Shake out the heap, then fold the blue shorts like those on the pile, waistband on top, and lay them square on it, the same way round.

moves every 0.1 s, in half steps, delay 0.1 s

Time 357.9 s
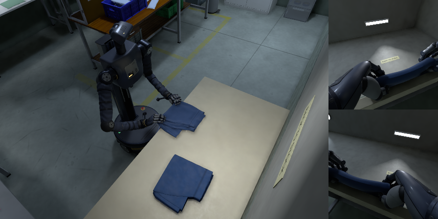C550 R479834500599512489511401492011t516540620i521563623m504569624r487567622l473570609e382803468 L503834534540512409488599508022t516470624i521434625m504432625r487436622l473434610e439840643

Rt501512496i500492498m500495499r500497500l500497500 L500498500t500492498i500505499m500503499r500502500l500502500
Rt502514494i499490497m500495499r500497500l500497500 Lt501487496i500507498m500505499r500502500
Rt502516493i499488497m500495500 Lt502480493i499511496m500507498r500502500l500502500
Rt502517492i499487496m500495499r500498500l500497500 Lt502480492i499511496m500507498
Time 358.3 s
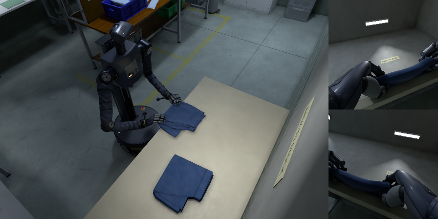C550 R479834500599512489511401492006t516543620i521562624m504564623r487564622l473566609e382803468 L503834534540512409488599508010t516462622i521439624m504436624r487438622l473436610e439840643

Rt502518492i500486496m500495499r500498500 Lt502479491i499512496m500507498r500502500l500502500
Rt502519491m500495499r500497500l500497500 Lt502479490i500513496
R500498500t502520491i500485496m500495499 Lt502479490i500514495m500506498r500502500l500502500
Ri499484495m500494498r500497500l500497500 Lt502478490i500516495m500507498r500503500l500502500
Rt502521490
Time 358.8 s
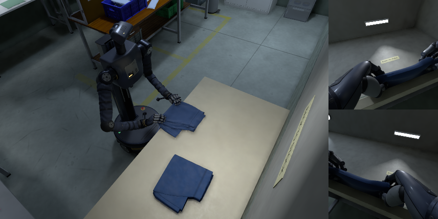C550 R479834500599512489511401492004t516543621i522562625m504563624r487561622l473562609e382803468 L503834534540512409488599508005t517459622i521439624m504439624r487440622l472439610e439840643

Ri499483494m501493498r500498500l500498500 Lm500507497l500502500
Rt502522489 Lt502476489i499517494m501508497r500502499l500502500
Rr500498500l500499500 Lr500502499
Rt502523489l500499500 Lt502476488l500502500
Lt502476488i499518493m500508497r500502500
Ri498483494m500493498l500499500
Rm500493497r500499499
Ri499482493l500499500 Lm500508497r500502500
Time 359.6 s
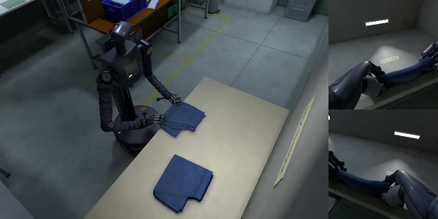C550 R479834500599512489511401492004t517543622i521562625m505561625r487558622l473559609e382803468 L503834534540512409488599508004t517459622i522439625m504440625r487444622l472443610e439840643

Rt502523488m500493497 Lt502475488
Rr500499500 Li498519493
Lm501509496
L500498500l500501500
R500494500502500502500 L500492500500500502500r501502499
R500488500502500504500t502524488 L500486500502502504500
R500482498502500504500 L500482500504502504500
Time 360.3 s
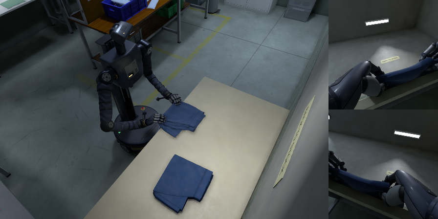C550 R479833500599512489511401491004t517543622i522562625m504561624r487557622l473559609e382802468 L503833534540512409488599508004t517459623i520439625m505441625r487445622l472444610e439840644

R500478498504500504500i498482493 L502478500504500504500t502474487
R500476498504500504500l500499500 L502476500i500520493
R500476498504500504500 L502474500502500504500
R502474498504500504500 L504472498504500504500
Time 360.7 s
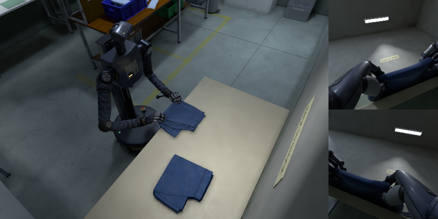C550 R479828500598516490515402489004t516543622i520562625m504561624r487557622l473558609e380799466 L504829534538516409485598511004t517459623i520439626m505441625r488445622l472444610e440840645

R502472498504500504500 L504472498504500504500m500509496l500501500
R500472498502500504500 L504472498504500504500
R500474498503500506500 L502472498504500504500
R504472496505500508500 L504472496505500506500
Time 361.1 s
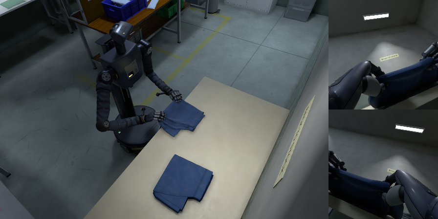C550 R480823499597520490519403486004t516543622i520562625m504561624r487557622l473558609e377796464 L505823533538520410481597514004t517459623i520439626m504441625r488446622l472445610e442839647

R506472497507500511500 L508472497507500511500
R506472495509500511500e493472487 L508472495507500513500
R509470493509500511500 L508472495509500513500
R511472493509500513500m500493497 L511470493509500513500
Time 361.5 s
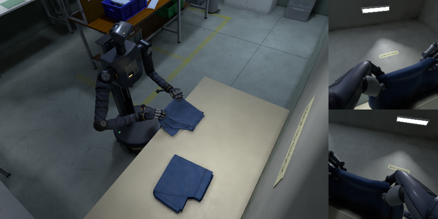C550 R481818498596528491526405481004t516543622i520562625m504561624r487557622l473558609e375791462 L506818532536527411475595518004t517459623i520439626m504441625r488446622l472445610e445839648

R511472493509500513500 L511470493509500511500
R511470491509500513500 L511470493509500511500
R511468491509500511500 L511472493509500513500r500501500
R511470491509500511500 L513470491509500513500
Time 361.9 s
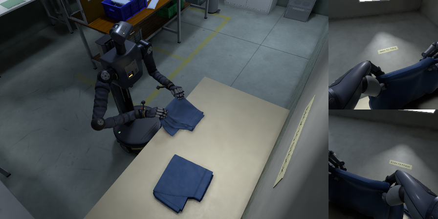C550 R484811496592538494536410474004t516543622i520562625m504561624r487557622l473558609e373785460 L509811530532537413465590526004t517459623i520439626m504442625r488446622l472445610e451839647

R511472491507500513500 L513470491509500511500i500520492
R513472491507500513500 L513472491509500511500
R513470491509500511500 L513472491509500513500
R513472489509500513500 L513472491509500513500t502472486r500501500
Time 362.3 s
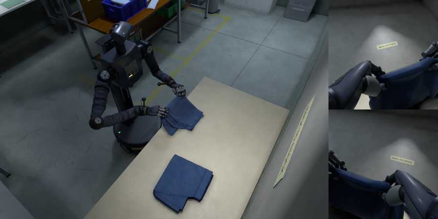C550 R486806495589546496543415469004t516543622i520562625m504561624r487557622l473558609e372780458 L511806528529545416458585531004t517460623i522440626m504441625r488446622l472445610e460839644

R515472487509500513500e505466492 L515472489509500513500
R517470487509500513500 L517470489509500513500
R517470487509500513500 L517470487509500513500
R517472487509500513500 L519470488509500513500
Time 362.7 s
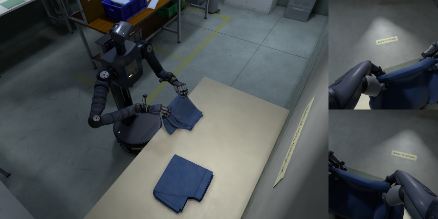C550 R490799492583555501552423463004t516543622i520562625m504561624r487557622l473558609e373773457 L515799526523555420449577538004t518460623i523440626m505442625r488446622l472445610e469837638

R517470485509502513500 L519470488509500511500e553482468
R517472485509502513500 L519472488509500511500e551480468
R517474487509500513500 L517474487509500513500e545478466
R517476487509500513500 L517476487511500513500
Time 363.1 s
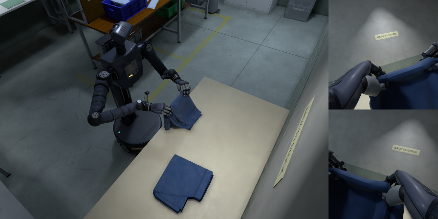C550 R494794489577563504559431457004t516543622i520562625m504561624r487557622l473558609e374767456 L519793523518562424442569543004t518460623i523440626m505442625r488446622l472445610e480833631

R515478489509500513500 L515478489511500513500
R511480491509500513500 L513480491509500513500
R509482493509500511500 L510482495507500511500
R504490496505500506500 L504488498505500506500
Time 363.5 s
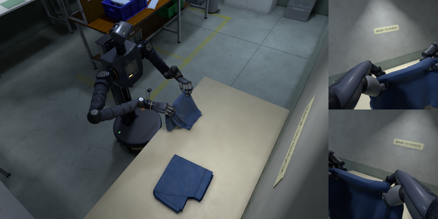C550 R497789487571570509565440452004t516543622i520562625m504561624r487557622l473558609e376760455 L522789521511569429436560548004t518460623i523440626m505442625r488446622l472445610e489828624

R502496500 L500496500
hold
hold
hold
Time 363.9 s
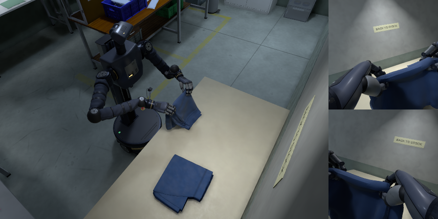C550 R497789486570571511566442452004t516543622i520562625m504561624r487557622l473558609e377758455 L522789520510571430434558549004t518460623i523440626m505442625r488446622l472445610e491827622

hold
hold
R498492500e500488500 L500492500e498494498
R498482500e500476500 L500482500e498482498
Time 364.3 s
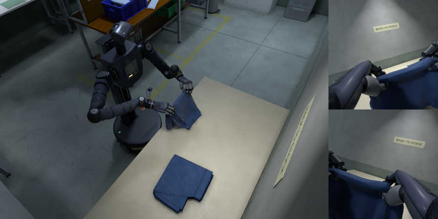C550 R497789486570571511566442452004t516542622i520562625m504561624r487557622l473558609e377758455 L522789520510571430434558549004t518460623i523440626m505442625r488446622l472445610e491827622

R498468500e500466500 L500468502e500468500
R498456502e500458500 L500456502e502460498
R500446502e500452500 L500446502e506454495
R500450500e500454500 L498448500e506454495
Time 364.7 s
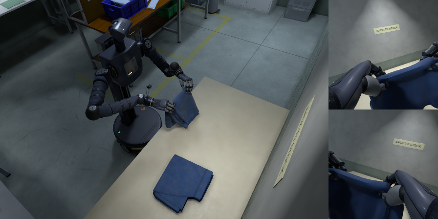C550 R497781486570571511566442452004t516542622i520562625m504561624r487557622l473558609e377751455 L522781520510571430434558549004t518460623i523440626m505442625r488446622l472445610e491821621

R500458500e500458500 L498456500e502458498
R498460500e500460500 L500462500e500460500
R498458500e500460500 L500460502e500460500
R500458500e500462500 L500460502e500460500
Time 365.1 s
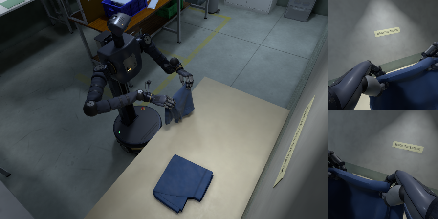C550 R497771486570571510566442452004t516542622i520562625m504561624r487557622l473558609e377741455 L522771520510571430434558549004t518460623i523440626m505442625r488446622l472445610e491811620

R500460500e500462500 L500460502e500460500
R500464500e500462500 L500462500e498462502
R500460500e500460500 L500460500e500460500
R498460502e500460500 L498460502e500460500
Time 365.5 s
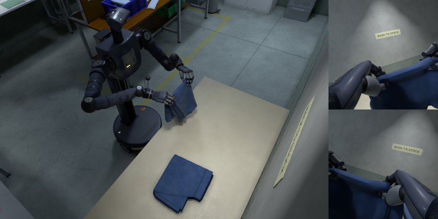C550 R497762486570571510566442452004t516542622i520562625m504561624r487557622l473558609e377733455 L522762520510571430434558549004t518460623i523440626m505442625r488446622l472445610e491802620

R498460502e500460500 L498460502e500460500
R498466500e500464500 L500466502e498462504
R500478500e502470500 L500476500e493470507
R500490500e502486500 Le496486504
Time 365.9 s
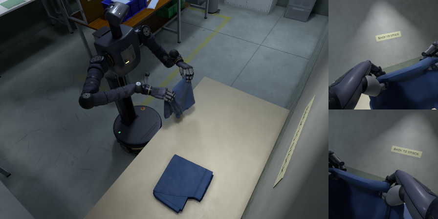C550 R497754486570571510566442452004t516543622i520562625m504561624r487557622l473558609e377724455 L522754520510571430434558549004t518460623i523440626m505442625r488446622l472445610e491794621

hold
hold
hold
hold
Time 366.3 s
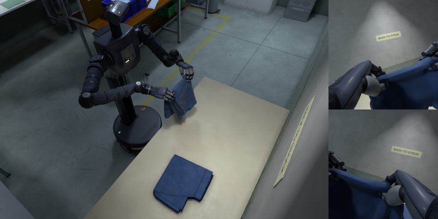C550 R497754486570571510566442452004t516542622i520562625m504561624r487557622l473558609e377722455 L522754520510571430434558549004t518460623i523440626m505442625r488446622l472445610e490792621

R498498502
hold
hold
hold
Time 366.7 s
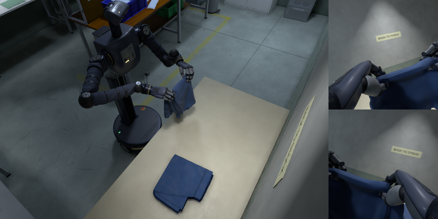C550 R497754486570571510566442452004t516542622i520562625m504561624r487557622l473558609e377722455 L522754520510571430434558549004t518460623i523440626m505442625r488446622l472445610e490792621

hold
hold
hold
hold
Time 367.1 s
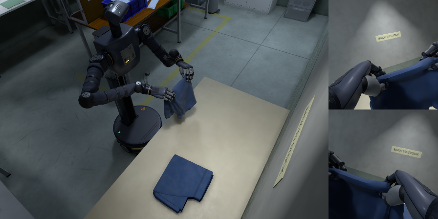C550 R497754486570571510566442452004t516542622i520562625m504561624r487557622l473558609e377722455 L522754520510571430434558549004t518460623i523440626m505442625r488446622l472445610e490792621

hold
hold
hold
hold
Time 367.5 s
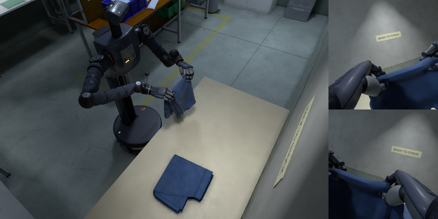C550 R497754486570571510566442452004t516542622i520562625m504561624r487557622l473558609e377722455 L522754520510571430434558549004t518460623i523440626m505442625r488446622l472445610e490792621

hold
hold
hold
B500500499
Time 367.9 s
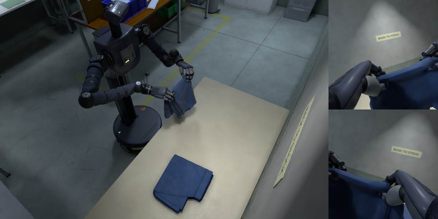C550 R497754486570571510566442452004t516542622i520562625m504561624r487557622l473558609e377722455 L522754520510571430434558549004t518460623i523440626m505442625r488446622l472445610e490792621

B501500494
B501500487
B502500477
B503500470
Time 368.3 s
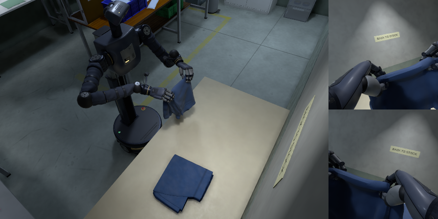C550 R495754484570571509565442450004t516542622i520562625m504561624r487557622l473558609e375722455 L521754517508570430436558550004t518460623i523440626m505442625r488446622l472445610e491792619

R496500498 L496498498 B504500462
B504500455
B505500448
R498498500 B506500443
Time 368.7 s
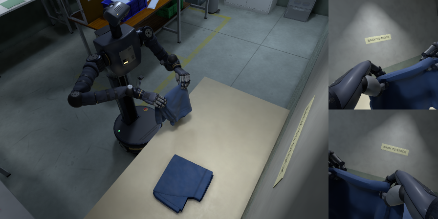C550 R484754473570571501559442444004t516543622i520562625m504561624r487557622l473558609e361722458 L513754504501571429441558557004t518460623i523440626m505442625r488446622l472445610e494792608

R498498500 B507500437
B507500432
R498498500 B507500427
L498498500 B508500423
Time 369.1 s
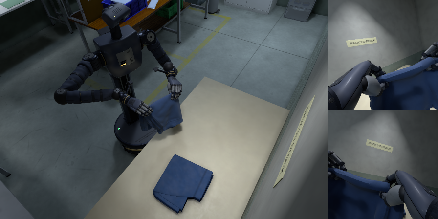C550 R459754455569571487546442432004t515543622i520562625m504561624r487557622l473558609e338722465 L494754479486571431454558568004t518460623i523440626m505442625r488446622l472445610e497792588

B509499419
B509499416
R498500500i500481493 B509499415
L498498502 B509499416
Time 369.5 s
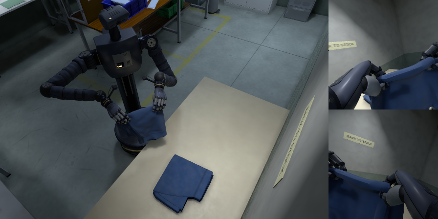C550 R430754443565571472531442424004t515543622i520562625m504561624r487557622l473558609e312722480 L470754459472571435470558576004t518460623i523440626m505442625r488446622l472445610e495792562

R498498502500502500500r500499500 B508499416
Rm500492497 B508499417
B509500419
B509500421
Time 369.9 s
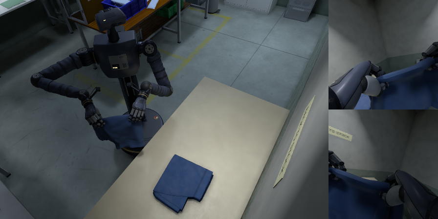C550 R390754437554571455508442419004t515543622i522561626m504561625r487556622l473558609e289722503 L432754442455571445492558581004t518460623i523440626m504442625r488446622l472445610e487792536

Rm501492497 B508500423
B507500428
B507500434
B507500439
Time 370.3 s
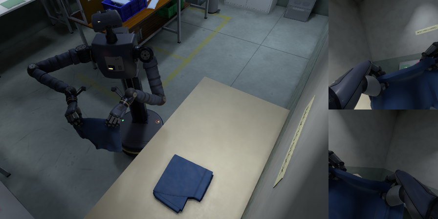C550 R358754440543571444490443419004t515543622i522561626m504561625r487556622l473558609e273722527 L399754435444571457510558581004t519460623i523440626m504442625r488447622l472445610e474792515

R504498500 B506500445
L504500500 B505500452
B504500459
R502498502 B504500466
